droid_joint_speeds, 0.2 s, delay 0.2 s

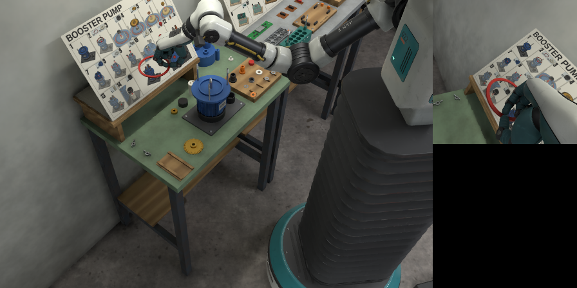R joints 37 7 87 3 -77 8, 633 -288 1040, 15 3 -99, 98 -15 14, 0, tips 17 36 106, 19 52 108, 7 45 64, -10 42 58, -22 41 52. Torso joints 430. Base. Camera 574 733 1898, -6 -63 -77, -100 9 0

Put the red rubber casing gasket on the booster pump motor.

[-0.57, 1.03, 0.63, 1.34, 0.14, -0.09, 1.00, 0.000, 0.000, 0.000, 0.000, 0.000, 0.000, 0.000, 0.000, 0.000, 0.000, 0.000, 0.000, 0.000, 0.000, 0.000, 0.000, 0.000, 0.000, 0.00]
